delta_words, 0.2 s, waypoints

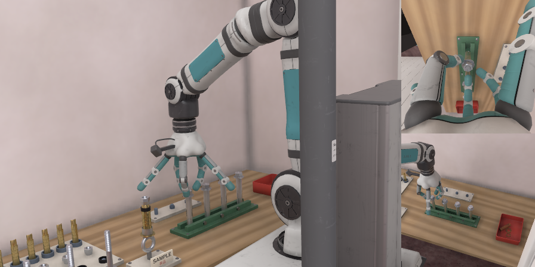R -53 400 1248, 0 100 0, 14 0 99, 37, tips 0 -27 147, 113 -36 129, 16 21 147, -15 22 147, -113 -37 129. Camera 1337, -1 20 98, 100 5 0

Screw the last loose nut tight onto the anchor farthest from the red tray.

R up 21 near 1 ccw 6 open 17t500490500i500500500m506509500r494508500l500500500
